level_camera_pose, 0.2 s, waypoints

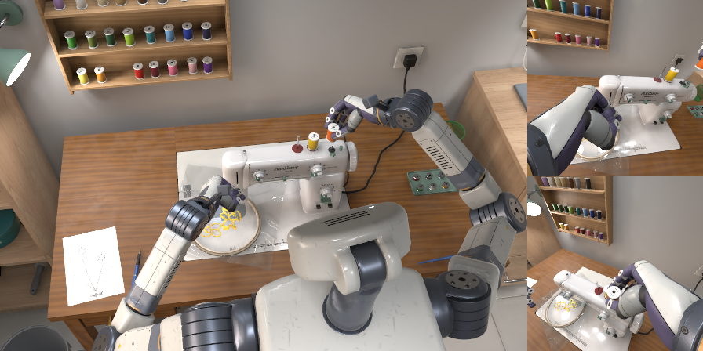R 185 1048 882, -56 82 -15, -28 -2 96, 18, tips 16 30 124, 21 62 126, 4 64 126, -13 57 122, -28 58 109. L -41 1161 755, 67 71 21, 30 0 -95, 0, tips 22 -44 80, 17 -47 124, 6 -43 74, -10 -40 67, -22 -38 60. Camera 1402, 1 82 58, 100 -1 0
R546762471444582485472498596018t500500500i500500500m500500500r500500500l500500500 L490790439567571521530500405000t500500500i500500500m500500500r500500500l500500500

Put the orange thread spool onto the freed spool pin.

R533762475445582482465497594004t501522492i499486495m500491497 Lt501500500
